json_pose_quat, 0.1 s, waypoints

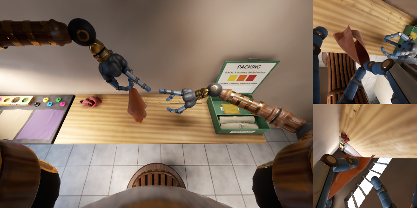R 550 -84 209, 0 86 -50, -100 0 0, 49, tips 0 -34 179, 146 0 157, 0 34 179, -146 0 157. L 529 136 409, -2 -40 -92, 88 -45 18, 0, tips 0 10 177, 115 0 177, 0 -9 176, -124 0 174. Base. Head 0 56. Camera 107 0 871, 56 0 -83, 0 -100 0
{"right": {"position": [0.550, -0.084, 0.209], "rotation": [0.352, -0.612, 0.615, 0.351], "gripper": 0.049, "thumb": [0.000, -0.034, 0.179], "index": [0.146, 0.000, 0.157], "middle": [0.000, 0.034, 0.179], "ring": [-0.146, 0.000, 0.157]}, "left": {"position": [0.529, 0.136, 0.409], "rotation": [0.172, 0.844, 0.497, -0.110], "gripper": 0.000, "thumb": [0.000, 0.010, 0.177], "index": [0.115, 0.000, 0.177], "middle": [0.000, -0.009, 0.176], "ring": [-0.124, 0.000, 0.174]}, "base": [0.000, 0.000, 0.000], "head": [-0.001, 0.978]}

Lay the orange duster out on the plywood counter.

{"right": {"position": [0.549, -0.082, 0.210], "rotation": [0.351, -0.613, 0.616, 0.348], "gripper": 0.043, "thumb": [0.000, -0.032, 0.179], "index": [0.147, 0.000, 0.157], "middle": [0.000, 0.032, 0.179], "ring": [-0.146, 0.000, 0.158]}, "left": {"position": [0.527, 0.136, 0.409], "rotation": [0.159, 0.869, 0.459, -0.099], "thumb": [0.000, -0.006, 0.167], "middle": [0.000, 0.015, 0.159], "ring": [-0.130, 0.000, 0.171]}, "head": [0.006, 0.976]}
